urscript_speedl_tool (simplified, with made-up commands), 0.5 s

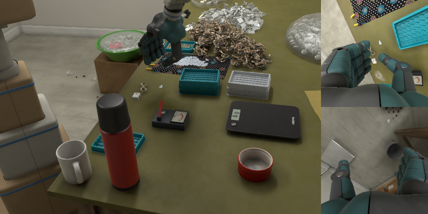R -532 541 406, 0 100 0, 88 0 47, 156, tips 0 -96 181, 43 93 184, 14 93 184, -14 93 184, -43 93 184. L -39 538 1111, -26 94 23, 75 35 -56, 23, tips 0 26 180, 43 -23 183, 14 -23 183, -14 -23 183, -43 -23 183. Camera 1413, -4 56 83, 100 7 0

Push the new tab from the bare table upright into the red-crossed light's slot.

right: speedl(in_tool([-0.002, 0.001, 0.001, 0.00, 0.00, 0.00]), a=5)
right: rq_move(0)
right: set_thumb([0.000, 0.000, 0.000])
right: set_index([0.000, 0.000, 0.000])
right: set_middle([0.000, 0.000, 0.000])
right: set_ring([0.000, 0.000, 0.000])
right: set_little([0.000, 0.000, 0.000])
left: speedl(in_tool([0.016, 0.005, 0.133, -0.03, 0.08, 0.29]), a=5)
left: rq_move(217)
left: set_thumb([0.000, 0.000, 0.000])
left: set_index([0.000, 0.000, 0.000])
left: set_middle([0.000, 0.000, 0.000])
left: set_ring([0.000, 0.000, 0.000])
left: set_little([0.000, 0.000, 0.000])
